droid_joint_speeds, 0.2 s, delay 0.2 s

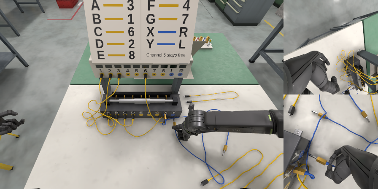R joints 65 54 -111 117 -131 54 9, 389 -162 40, 31 65 -69, -20 -67 -71, 0, tips 15 32 90, 17 44 92, 5 38 52, -8 36 47, -18 35 43. L joints 104 107 -119 97 -50 68 -95, 357 442 239, 36 -92 -16, 0 -18 98, 23, tips 14 -15 91, 14 -64 92, 6 -37 62, -8 -34 55, -18 -33 50. Torso joints 865. Base. Head 0 53. Camera 127 1 677, 61 0 -80, 0 -100 0

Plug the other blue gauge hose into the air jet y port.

[0.01, -0.01, 0.01, -0.01, 0.02, 0.01, -0.01, 1.00, 0.000, 0.000, 0.000, 0.000, 0.000, 0.000, 0.000, 0.000, 0.000, 0.000, 0.000, 0.000, 0.000, 0.000, 0.000, 0.00, 0.00, 0.00, 0.00, 0.00, 0.00, 0.00, 0.71, 0.000, 0.000, 0.000, 0.000, 0.000, 0.000, 0.000, 0.000, 0.000, 0.000, 0.000, 0.000, 0.000, 0.000, 0.000, 0.000, 0.000, 0.000, 0.00, 0.00, 0.00]
